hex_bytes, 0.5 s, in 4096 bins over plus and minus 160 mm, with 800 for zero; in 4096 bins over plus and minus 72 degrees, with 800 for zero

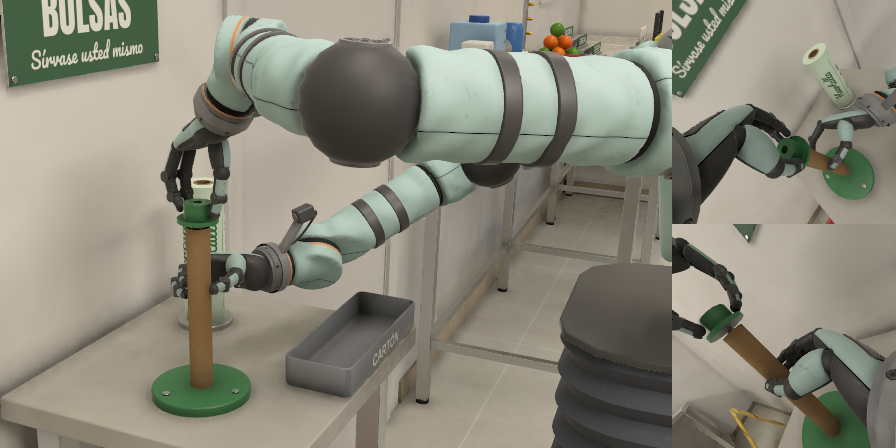R -152 382 988, -20 0 -98, -98 0 20, 22, tips 13 20 105, 18 54 105, 3 55 105. L -148 281 986, 0 100 -1, 77 -1 -64, 35, tips 12 -16 104, 18 -64 105, 3 -63 105. Base. Camera 519, 1 29 96, 100 -2 0

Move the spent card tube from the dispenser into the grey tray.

800800800800800800E8E8008008008008008008008008007E980D7FE7F47F8E388F1800800800800800800800800800800800800
